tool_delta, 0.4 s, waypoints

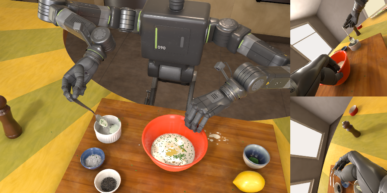R -206 500 539, 13 13 -98, -85 52 -4, 0, tips 15 41 124, 24 52 124, 6 52 125, -10 43 56, -22 42 51. L 150 597 518, -34 93 -16, 84 37 38, 0, tips 18 -43 123, 19 -56 126, 3 -50 124, -13 -48 121, -27 -50 108. Camera 720, 1 68 73, 100 -1 0

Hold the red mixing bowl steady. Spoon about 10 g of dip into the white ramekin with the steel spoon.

R488457499496502464500t504537479i496486493m498479486r500500500l500500500 L500500500500500500501t492476488i501517493m502505498r501505497l500500500
